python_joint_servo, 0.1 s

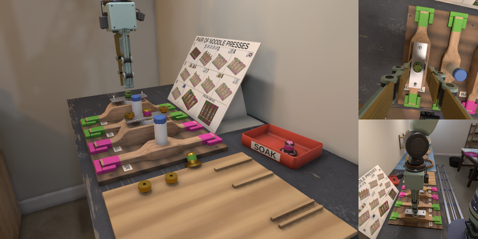R joints -18 31 127 -2 22 19, 597 176 134, 0 -1 -100, 0 -100 1, 41. Torso joints 146. Camera 398 -697 329, 38 85 -37, 90 -42 -3
arm.servo_j([-0.307, 0.549, 2.208, -0.027, 0.389, 0.332])
arm.gripper.move(0.041)
torso.move(0.146)

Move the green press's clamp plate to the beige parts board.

arm.servo_j([-0.302, 0.554, 2.211, -0.003, 0.375, 0.305])
